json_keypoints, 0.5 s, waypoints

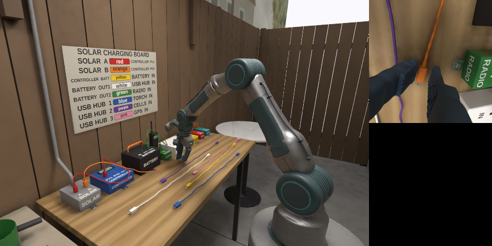R 644 -99 28, 24 -5 -97, 96 -9 25, 22. Base. Camera -73 662 513, 64 -72 -27, -74 -67 0
{"arm": {"points": [614.6, -92.7, 144.5, 623.9, -96.8, 23.2, 664.0, -100.6, 33.5]}, "base": [0.0, 0.0, 0.000]}

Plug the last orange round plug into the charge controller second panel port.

{"arm": {"points": [614.3, -91.6, 126.8, 623.6, -95.8, 5.4, 663.7, -99.5, 15.7]}, "base": [0.0, 0.2, 0.000]}
